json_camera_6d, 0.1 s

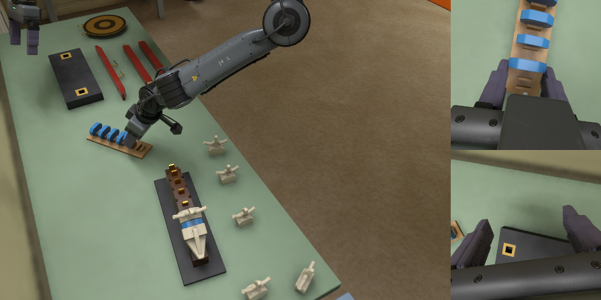R -608 -315 1132, -22 88 41, -76 -42 50, 94. L -264 -36 1082, -46 46 76, 40 -66 64, 46. Base. Camera 809, 0 -69 -72
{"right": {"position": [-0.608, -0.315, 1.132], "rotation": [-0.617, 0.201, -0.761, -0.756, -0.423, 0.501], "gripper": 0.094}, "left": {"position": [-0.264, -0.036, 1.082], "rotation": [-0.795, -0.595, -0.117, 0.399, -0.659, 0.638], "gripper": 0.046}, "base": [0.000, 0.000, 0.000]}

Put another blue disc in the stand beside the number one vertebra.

{"right": {"position": [-0.608, -0.315, 1.132], "rotation": [-0.617, 0.201, -0.761, -0.755, -0.423, 0.500], "gripper": 0.094}, "left": {"position": [-0.255, -0.041, 1.056], "rotation": [-0.844, -0.514, -0.152, 0.301, -0.688, 0.660], "gripper": 0.032}, "base": [0.000, 0.000, 0.000]}
